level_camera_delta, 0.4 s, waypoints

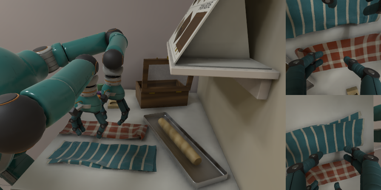R -176 373 583, -4 100 5, -95 -6 31, 52, tips 0 -35 145, 12 34 146, -12 34 147. L -111 374 687, -5 100 4, -94 -6 33, 52, tips 0 35 145, 12 -34 147, -12 -34 147. Base. Camera 1269, 1 37 93, 100 -2 0

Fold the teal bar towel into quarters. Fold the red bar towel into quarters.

R550510468495478494501t500499500i500500500m500501500 L462510530495476496501t500500500i500500500m500500500 B500500500
